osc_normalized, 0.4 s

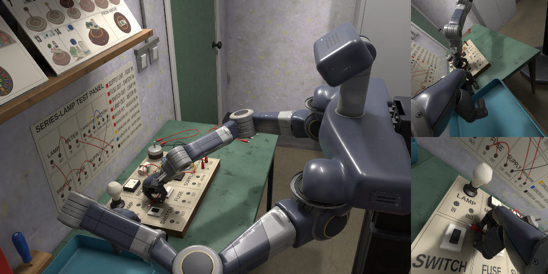R 633 -53 37, 0 0 -100, 98 -21 0, 0, tips 18 36 105, 19 56 107, 7 44 64, -10 41 57, -22 41 52. L 554 260 162, 0 0 -100, 9 100 0, 15, tips 17 -26 106, 18 -67 108, 7 -44 74, -10 -40 66, -21 -39 60. Base. Camera 115 840 874, 29 -82 -50, -95 -30 -5

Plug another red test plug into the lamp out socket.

[0.007, 0.005, 0.001, 0.000, 0.000, 0.000, 1.00, 0.000, 0.000, 0.000, 0.000, 0.000, 0.000, 0.000, 0.000, 0.000, -0.001, 0.013, -0.007, -0.003, 0.008, -0.009, 0.000, 0.000, 0.000, 0.000, 0.000, 0.000, 0.69, 0.000, 0.000, 0.000, 0.000, 0.000, 0.000, 0.000, 0.000, 0.000, 0.000, 0.000, 0.000, 0.000, 0.000, 0.000, 0.000, 0.000, 0.000]
